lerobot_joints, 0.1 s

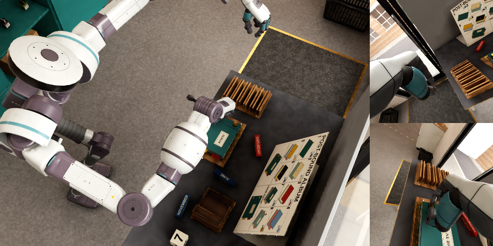R joints 119 20 -74 95 73 -69 19, 763 162 906, -2 -1 -100, 57 82 -2, 4, tips 24 39 133, 28 72 135, 9 54 89. L joints -40 116 104 82 90 -80 5, 819 476 1123, -1 -1 -100, -97 26 0, 2, tips 21 -41 153, 24 -74 155, 9 -54 92. Torso joints 276. Base. Camera 845 -683 2372, -14 47 -87, 97 25 -1
{"right_j1.pos": 118.5, "right_j2.pos": 20.1, "right_j3.pos": -74.1, "right_j4.pos": 94.9, "right_j5.pos": 72.8, "right_j6.pos": -69.2, "right_j7.pos": 18.7, "right_grip.pos": 3, "right_thumb_x.pos": 23.8, "right_thumb_y.pos": 39.2, "right_thumb_z.pos": 132.8, "right_index_x.pos": 27.6, "right_index_y.pos": 72.0, "right_index_z.pos": 135.5, "right_middle_x.pos": 9.0, "right_middle_y.pos": 54.3, "right_middle_z.pos": 88.5, "left_j1.pos": -40.4, "left_j2.pos": 115.8, "left_j3.pos": 104.2, "left_j4.pos": 82.4, "left_j5.pos": 90.3, "left_j6.pos": -79.9, "left_j7.pos": 4.6, "left_grip.pos": 2, "left_thumb_x.pos": 21.3, "left_thumb_y.pos": -41.3, "left_thumb_z.pos": 152.8, "left_index_x.pos": 23.8, "left_index_y.pos": -74.3, "left_index_z.pos": 155.2, "left_middle_x.pos": 9.0, "left_middle_y.pos": -53.9, "left_middle_z.pos": 92.4, "t1.pos": 275.6, "forward.pos": 0.0, "left.pos": 0.0, "turn_left.pos": 0.0}

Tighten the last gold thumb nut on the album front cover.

{"right_j1.pos": 119.7, "right_j2.pos": 19.2, "right_j3.pos": -76.3, "right_j4.pos": 99.4, "right_j5.pos": 59.4, "right_j6.pos": -76.7, "right_j7.pos": 46.4, "right_grip.pos": 0, "right_thumb_x.pos": 24.7, "right_thumb_y.pos": 42.4, "right_thumb_z.pos": 131.9, "right_index_x.pos": 27.6, "right_index_y.pos": 66.1, "right_index_z.pos": 133.1, "right_middle_x.pos": 9.0, "right_middle_y.pos": 54.3, "right_middle_z.pos": 86.5, "left_j1.pos": -40.4, "left_j2.pos": 115.8, "left_j3.pos": 104.2, "left_j4.pos": 82.4, "left_j5.pos": 90.2, "left_j6.pos": -79.9, "left_j7.pos": 4.6, "left_grip.pos": 2, "left_thumb_x.pos": 21.8, "left_thumb_y.pos": -40.6, "left_thumb_z.pos": 153.3, "left_index_x.pos": 23.8, "left_index_y.pos": -74.2, "left_index_z.pos": 155.2, "left_middle_x.pos": 9.0, "left_middle_y.pos": -53.9, "left_middle_z.pos": 92.5, "t1.pos": 275.6, "forward.pos": 0.0, "left.pos": 0.0, "turn_left.pos": 0.0}
